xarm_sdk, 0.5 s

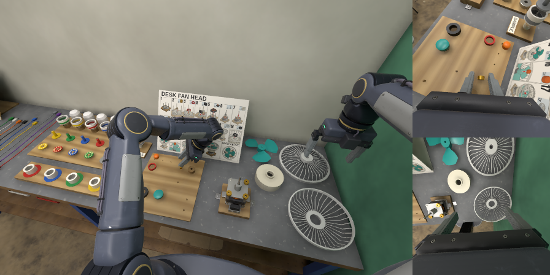R 465 -281 284, 0 0 -100, -1 -100 0, 110. L 514 221 65, -19 58 -79, 95 31 0, 32. Base. Camera 53 15 712, 69 14 -71, 19 -98 0
right.set_servo_cartesian([465.3, -280.6, 283.7, 180.0, 0.0, -0.5])
right.set_gripper_position(850)
left.set_servo_cartesian([514.3, 220.6, 65.2, 179.9, -37.5, 108.3])
left.set_gripper_position(247)
base.move(0.0, 0.0, 0.0)

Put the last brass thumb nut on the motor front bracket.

right.set_servo_cartesian([465.1, -280.3, 283.7, 180.0, -0.1, -0.5])
left.set_servo_cartesian([515.9, 219.9, 58.4, 179.9, -37.6, 109.1])
base.move(0.1, 0.0, 0.0)
